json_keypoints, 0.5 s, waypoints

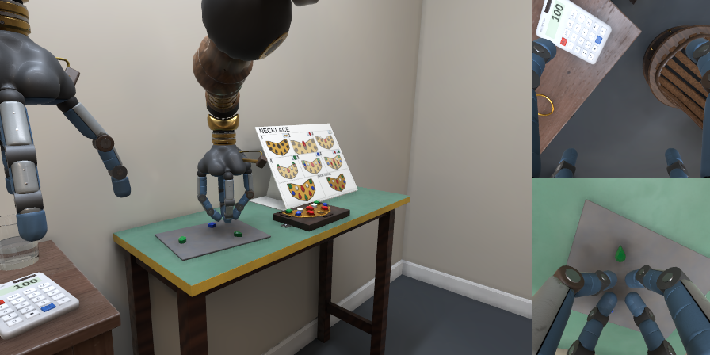R 716 -209 60, 0 -1 -100, 41 91 0, 22, tips 0 -21 179, 21 0 179, 0 21 179, -21 0 179. L 469 220 223, 0 0 -100, 0 -100 0, 195, tips 0 110 179, 110 0 179, 0 -110 179, -110 0 179. Camera -4 240 323, 76 -62 -20, -63 -78 0
{"right": {"points": [715.3, -208.6, 180.2, 706.8, -228.8, 60.3, 724.2, -190.0, 60.0], "thumb": [0.0, -20.9, 179.3], "index": [20.6, -0.1, 179.2], "middle": [-0.2, 21.1, 179.2], "ring": [-21.2, 0.0, 179.3]}, "left": {"points": [469.4, 220.0, 342.6, 469.2, 112.2, 222.7, 469.1, 327.6, 222.5], "thumb": [0.0, 109.8, 178.8], "index": [109.8, 0.0, 178.8], "middle": [0.0, -109.8, 178.8], "ring": [-109.8, 0.0, 178.8]}}

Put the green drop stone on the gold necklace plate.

{"right": {"points": [688.7, -219.9, 157.0, 679.8, -240.0, 37.1, 698.0, -201.5, 36.9], "thumb": [0.0, -21.4, 179.2], "index": [20.8, 0.0, 179.3], "middle": [-0.2, 21.5, 179.1], "ring": [-21.8, 0.8, 179.6]}, "left": {"points": [469.5, 220.0, 342.5, 469.2, 112.3, 222.6, 469.1, 327.7, 222.5]}}
